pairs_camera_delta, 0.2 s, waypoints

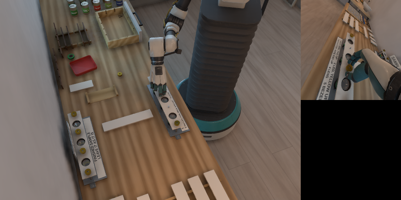R 52 -50 1373, 1 63 78, 8 77 -63, 28, tips 15 26 124, 24 68 125, 6 69 125, -10 40 66, -22 40 59. Base. Camera 1158, 0 -60 -80

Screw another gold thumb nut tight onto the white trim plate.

position x=+1 y=+1 z=+0 grip=-9 thumb thumb_x=+0 thumb_y=+5 thumb_z=+0 index index_x=+0 index_y=-4 index_z=+0 middle middle_x=+0 middle_y=-5 middle_z=+0 ring ring_x=+0 ring_y=+0 ring_z=+0 little little_x=+0 little_y=+0 little_z=+0 | base forward=+0 left=+0 turn_left=+0.0
